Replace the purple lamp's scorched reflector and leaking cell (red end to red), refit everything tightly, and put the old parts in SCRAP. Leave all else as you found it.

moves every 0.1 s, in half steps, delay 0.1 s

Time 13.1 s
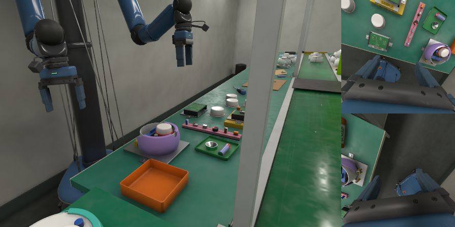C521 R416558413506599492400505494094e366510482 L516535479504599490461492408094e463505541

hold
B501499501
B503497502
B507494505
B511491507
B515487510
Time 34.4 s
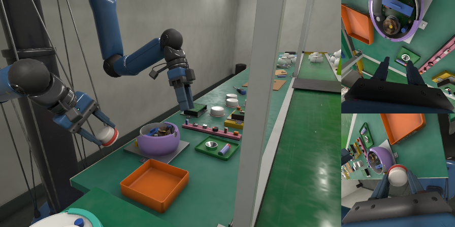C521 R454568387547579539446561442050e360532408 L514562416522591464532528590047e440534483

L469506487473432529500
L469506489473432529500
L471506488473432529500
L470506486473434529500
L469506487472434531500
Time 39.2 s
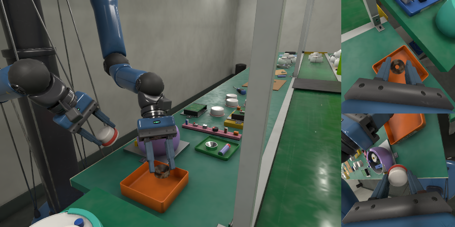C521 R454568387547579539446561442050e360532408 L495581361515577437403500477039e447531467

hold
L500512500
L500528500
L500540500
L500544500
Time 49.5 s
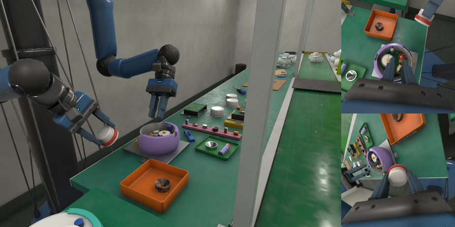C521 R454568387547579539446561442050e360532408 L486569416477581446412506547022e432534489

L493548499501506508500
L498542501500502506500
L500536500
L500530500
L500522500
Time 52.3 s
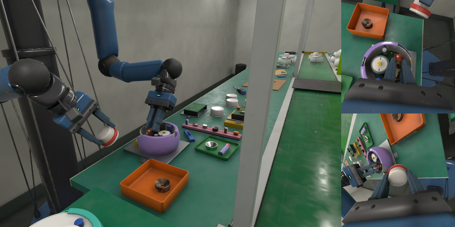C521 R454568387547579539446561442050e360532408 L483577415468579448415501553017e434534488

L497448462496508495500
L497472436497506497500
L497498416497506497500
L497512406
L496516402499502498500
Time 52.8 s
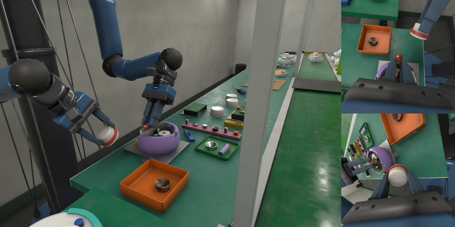C521 R454568387547579539446561442050e360532408 L482569399468579447419506559017e440534483

L495516400
L496516402
L496516402500498500500
L496518404501496502500
L495526417502492504500
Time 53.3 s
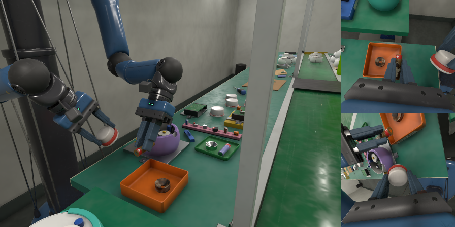C521 R454568387547579539446561442050e360532408 L481574372468579448419506559017e450531468

L497534436502490506500
L500534463502490506500
L500528485502490506500
L501516497
hold
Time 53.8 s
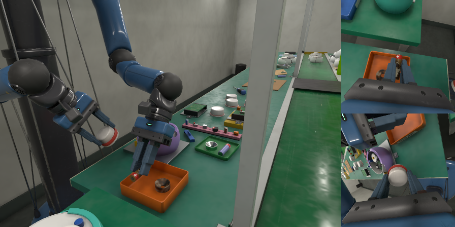C521 R454568386547579539446561442050e360532408 L480582359468579447415500552017e455527457

hold
hold
L500514500
L500530500
L500540500
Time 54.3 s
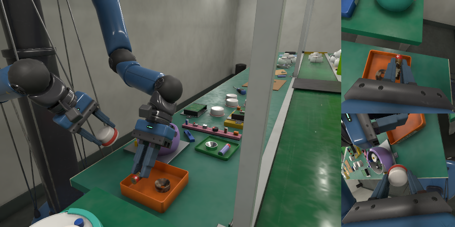C521 R454568386547579539446561442050e360532408 L480584360468579447415500552017e455527457

L500544500
L500534500
L500518500
hold
hold
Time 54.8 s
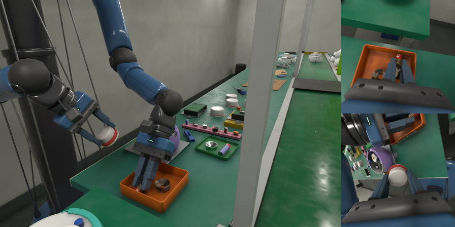C521 R454568386547579539446561442050e360532408 L480593359468579447415500552017e456526455

hold
hold
L501500502502500499510
L501500502502500499509
hold
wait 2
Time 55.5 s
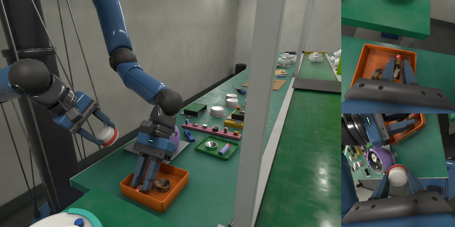C521 R454568386547579539446561442050e360532408 L480593360468579448415500552027e456526455

hold
L500494500499502498500
L500484500498504496500
L504470505501508491500
L513452510505516485500
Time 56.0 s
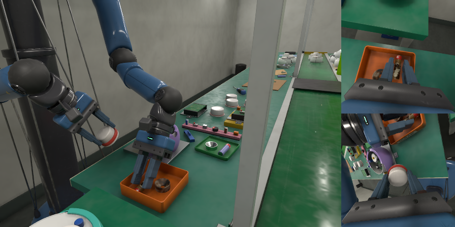C521 R454568386547579539446561442050e360532408 L481590360469580448416502554026e456526455

L532454524509518481500
L556470541515512483500
L577488554520506485500
L589498562521500487500
L593506567523498488500
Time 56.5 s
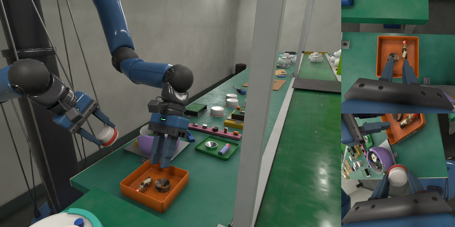C521 R454568386547579539446561442050e360532408 L495582370477589462423507563026e459525456

L596508568523496488500
L595504566523496488500
L593506567523494488500
L596506568522494486500
L596506568522494486500
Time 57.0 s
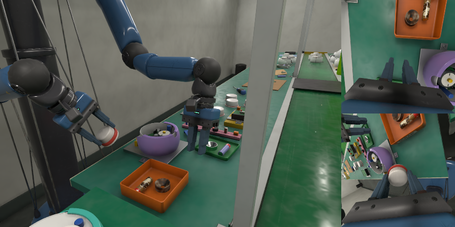C521 R454568386547579539446561442050e360532408 L521584388488597481421502561026e469522455

L590506564521496487500
L583510558519498488500
L565514546518500490500
L540514529512500493500
L518512512507502495500
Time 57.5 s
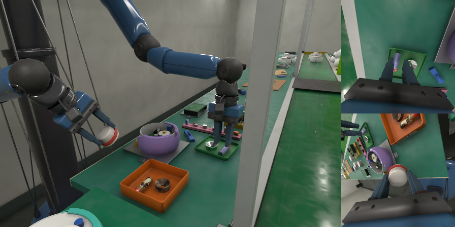C521 R454568387547579539446561442050e360532408 L542587404498600498420500559026e480515453

L504506505
hold
hold
hold
L500508500500498500500
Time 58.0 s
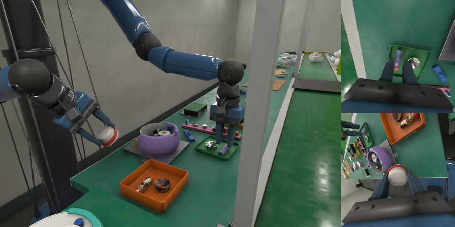C521 R454568387547579539446561442050e360532408 L544588405500600500420500560026e481514452

L500518500
L499524503
L499526503
L500520500
L500512500
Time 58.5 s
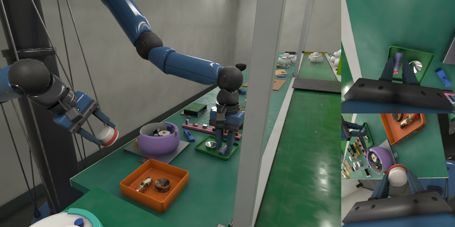C521 R454568386547579539446561442050e360532408 L543594405500600500420500559026e482513452

hold
hold
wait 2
L500500500500498500474
hold
hold
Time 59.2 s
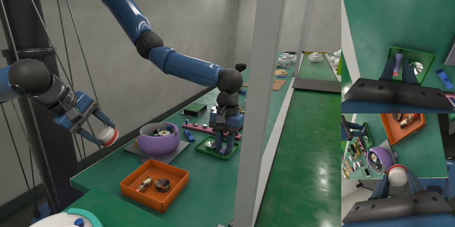C521 R454568387547579539446561442050e360532408 L543595405500600500419500559026e483512451

hold
hold
hold
L500494500500504500500
L498484501500510500500
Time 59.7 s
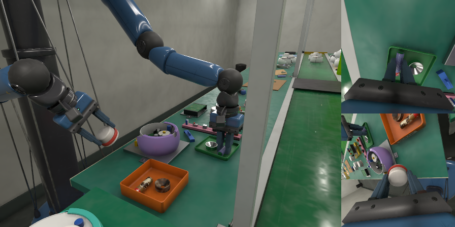C521 R454568387547579539446561442050e360532408 L544595405500600500419500559017e482512451

L498466501500524500500
L500442500500542500500
L494428500500562500500
L480430504500574500500
L460444508500582500500
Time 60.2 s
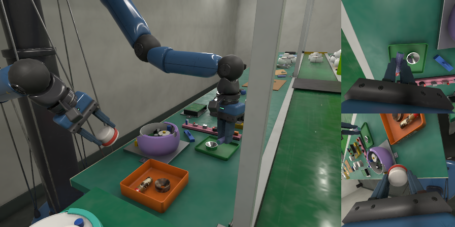C521 R454568386547579539446561442050e360532408 L543583405500600500442501581017e479515453

L436464512500588500500
L417480515503590501500
L410488518503592501500
L407490517501592502500
L407490517501592502500
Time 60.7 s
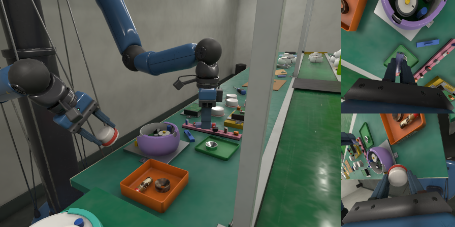C521 R454568386547579539446561442050e360532408 L526573409501600500520500598017e465525461

L407490517500594500500
L407490517500596500500
L407490517501596502500
L410492518501598502500
L418498517501598502500
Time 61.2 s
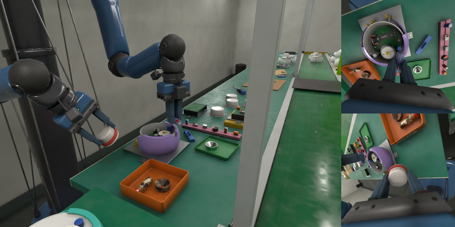C521 R454568387547579539446561442050e360532408 L500570413500600499589500545017e449532472

L432510514500594500500
L452526509500586500500
L476540504500576500500
L492542501501558502500
L498532501500536500500
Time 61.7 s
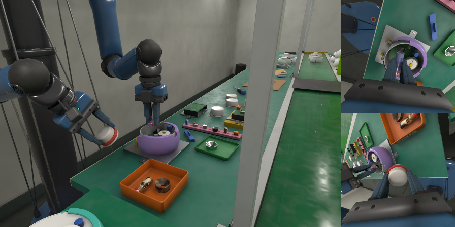C521 R454568387547579539446561442050e360532408 L484575417500600500593500463017e440534480

L500518500500516500500
L500506500500506500500
hold
hold
L500504500
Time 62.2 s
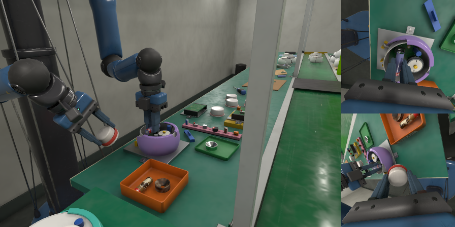C521 R454568387547579539446561442050e360532408 L484580417500600500585500447017e439534481

L500512500
L500518500
L498520501
L498520501
L500518500
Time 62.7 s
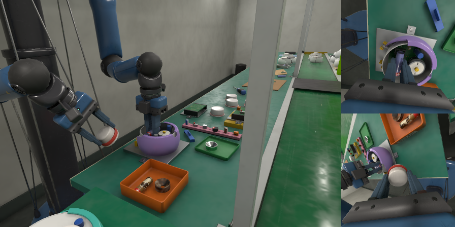C521 R454568386547579539446561442050e360532408 L484583416500600500585500448017e439534482

L500518500
L500522500
hold
hold
L500506500
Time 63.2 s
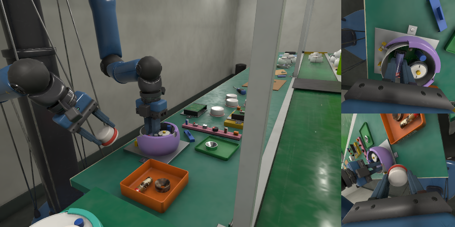C521 R454568387547579539446561442050e360531408 L484586416500600500585500448017e439534482

L500500500
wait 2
L500498500
hold
L500500500500500500510
L500500500500500500505
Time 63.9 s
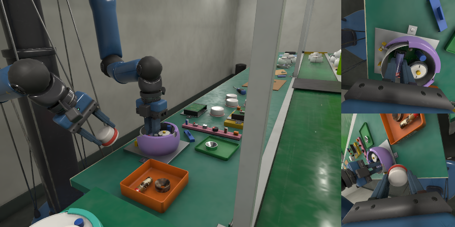C521 R454568386547579539446561442050e360532408 L484586416500600500585500448017e439534482

hold
hold
L502498499
L500490500
L500476500
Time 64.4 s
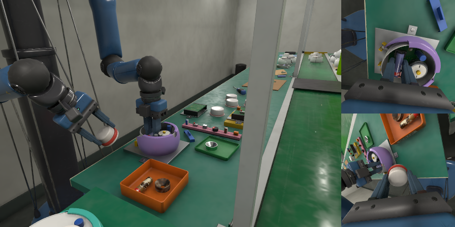C521 R454568387547579539446561442050e360532408 L484585417500600500585500448022e439534482

L500452500499496498500
L503434501497488499500
L509440505496468500500
L516456508492446501500
L524478511486424502500
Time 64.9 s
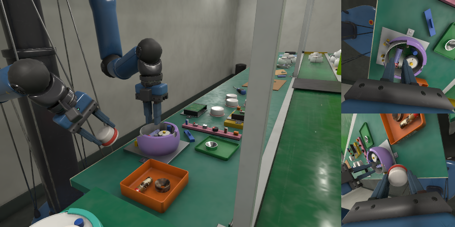C521 R454568386547579539446561442050e360532408 L486572417501600497593498464022e440534481

L530496514484408503500
L530502515482400508500
L530500515481398510500
L530500515479398513500
L530502514478400516500
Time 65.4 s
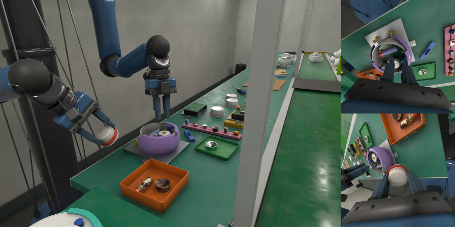C521 R454568387547579539446561442050e360532408 L494570421504598482586506550022e437534485

L531502513478400520500
L532500515477398523500
L530500515477400527500
L530500514474400531500
L530500514473400533500
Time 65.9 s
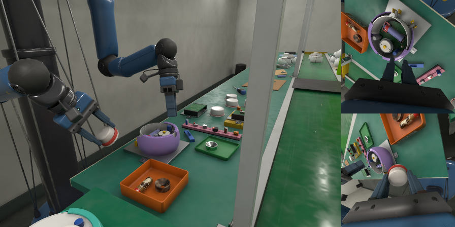C521 R454568387547579539446561442050e360532408 L503571425508593464496536593022e433534489

L530500515474402537500
L530500515474404541500
L530500514471406545500
L530500514470406547500
L530500515471410549500
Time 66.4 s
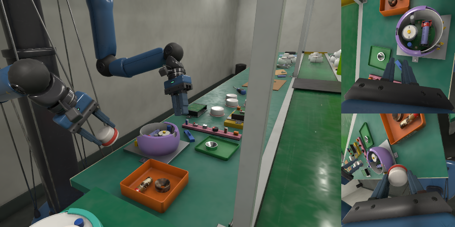C521 R454568386547579539446561442050e360532408 L511571429511586451420537547022e432534489

L528506514473416550500
L525516513476426547500
L517538510482448534500
L511556506489468520500
L503554503496486510500
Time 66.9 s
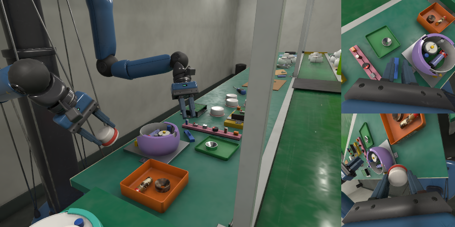C521 R454568387547579539446561442050e360532408 L517577432514579441402503480022e432534488

L500540500499496503500
L500522500
hold
hold
hold
L500508500
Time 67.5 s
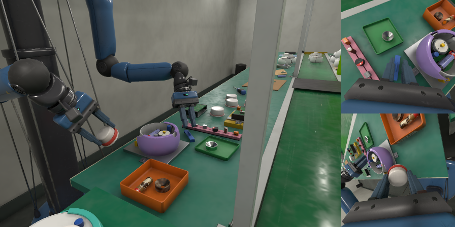C521 R454568387547579539446561442050e360532408 L517584433514579440403500476022e432534488

L500518500
L500524500
L502524499
L500520500
L500512500
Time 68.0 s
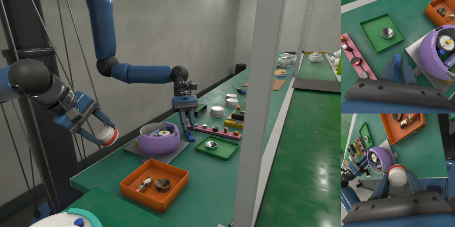C521 R454568387547579539446561442050e360532408 L517589432514579440403500477022e432534488

hold
hold
hold
L500500500500500500478
hold
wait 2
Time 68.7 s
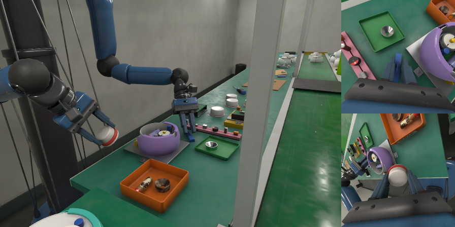C521 R454568387547579539446561442050e360532408 L518591432514579440403500477015e432534488

hold
hold
L498494501
L498482501502504499500
L498460501502512499500
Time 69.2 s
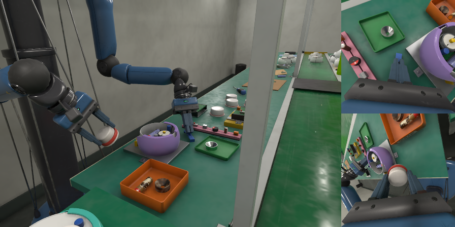C521 R454568387547579539446561442050e360532408 L517590432514579440403500477003e432534488

L497432499504522498500
L492416497504530498500
L481414491503536497500
L461428480503540497500
L433452465503542497500
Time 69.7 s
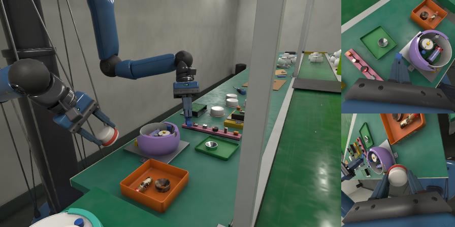C521 R454568387547579539446561442050e360532408 L515573432503580441400503498003e437534487

L415470453500542496500
L404482447498544496500
L405494449497542499500
L416504455496538500500
L436520466495530504500
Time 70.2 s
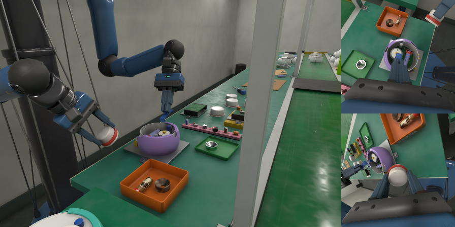C521 R454568386547579539446561442050e360532408 L493565420483581444407506537003e434534488

L461540480498520512500
L481544491501510513500
L493534499501504508500
L498520501
L500508500
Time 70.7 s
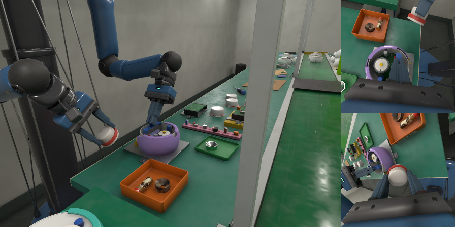C521 R454568386547579539446561442050e360532408 L483573415468579447415500552003e434534488

hold
hold
hold
L500506500
L501514502
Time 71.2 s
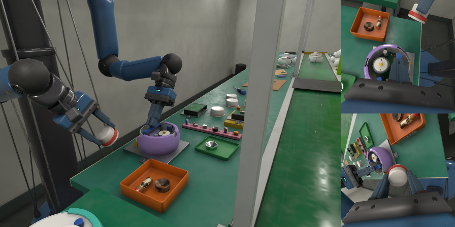C521 R454568387547579539446561442050e360532408 L483574414468579447415500552003e434534488

L501520502
L500522500
L500520500
L500516500
hold
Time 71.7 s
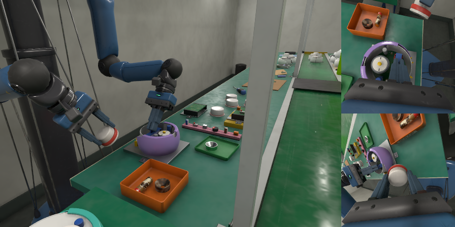C521 R454568387547579539446561442050e360531408 L483579415468579447415501552003e434534488

L500512500
R504500498500500500500 L500506500503500501500
L498500501
L498498501
hold
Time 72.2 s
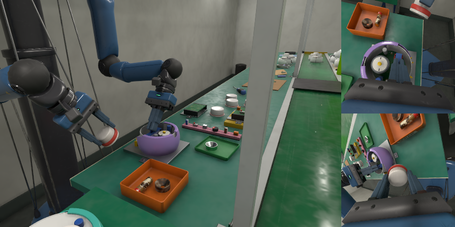C521 R454568386547579539446561442050e360532408 L483579415468579448415500552003e434534488

hold
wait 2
L500498500500500500515
R498500501
hold
hold
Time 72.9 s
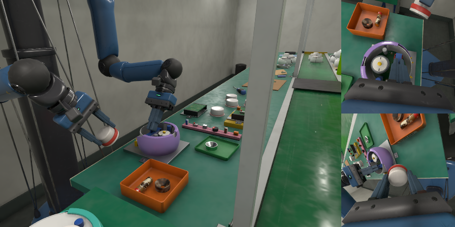C521 R454568386547579539446561442050e360532408 L483579415468579448415500552004e434534488

hold
hold
L500494500
L498482501
L498472501
L500466500
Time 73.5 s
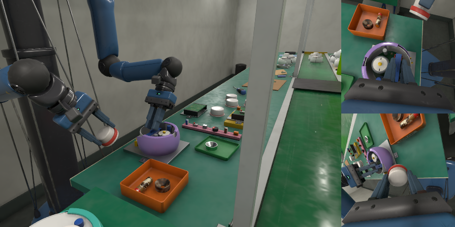C521 R454568386547579539446561442050e360532408 L483577415468579448415500552018e434534488

L500472500
hold
L500498500
hold
hold
